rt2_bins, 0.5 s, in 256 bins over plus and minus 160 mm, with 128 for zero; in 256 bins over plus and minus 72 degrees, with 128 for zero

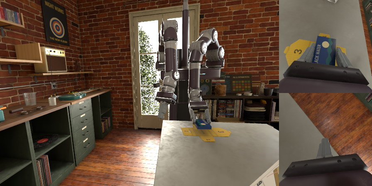R 508 -256 980, 40 -31 -86, -62 -79 0, 0. L 436 -31 920, 77 -4 -63, -6 -100 0, 68. Base. Camera 1190 -309 1211, -98 -7 -16, -7 100 -4

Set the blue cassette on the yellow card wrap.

0 128 128 128 128 128 128 255 128 129 123 128 128 127 95 128 128 128
